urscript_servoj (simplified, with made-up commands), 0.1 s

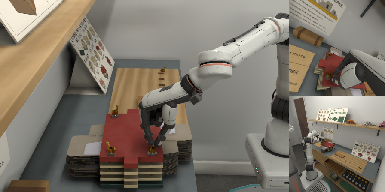R joints -46 16 82 -63 81 55, 591 368 150, 8 -1 -100, 93 -35 8, 0, tips 22 55 177, 23 76 179, 9 63 91, -15 60 81, -31 59 74. Torso joints 273. Base. Camera 622 1372 759, 0 -91 -42, -100 0 1
servoj([-0.8087, 0.2730, 1.4260, -1.1082, 1.4058, 0.9621])
rq_move(255)
set_thumb([0.022, 0.055, 0.177])
set_index([0.023, 0.076, 0.179])
set_middle([0.009, 0.063, 0.091])
set_ring([-0.015, 0.060, 0.081])
set_little([-0.031, 0.059, 0.074])
set_torso([0.273])
set_base([0.000, 0.000, 0.0000])

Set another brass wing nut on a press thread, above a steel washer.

servoj([-0.8109, 0.2772, 1.4223, -1.1137, 1.4164, 0.9670])
set_thumb([0.023, 0.062, 0.175])
set_index([0.024, 0.070, 0.176])
set_ring([-0.014, 0.059, 0.081])
set_little([-0.030, 0.058, 0.075])
set_base([0.000, 0.000, -0.0002])
